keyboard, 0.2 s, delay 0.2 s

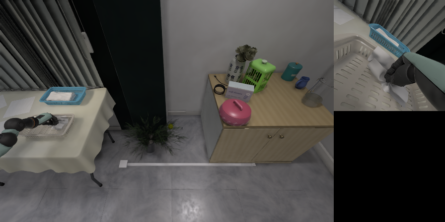R -784 765 596, 1 99 17, 8 -17 98, 0, tips 14 49 123, 21 55 126, 5 53 127, -11 52 122, -29 54 110. Base. Camera 895, -2 74 67, 100 3 0

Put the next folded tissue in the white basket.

> z29 thumb -1 -3 0 little 0 -1 0
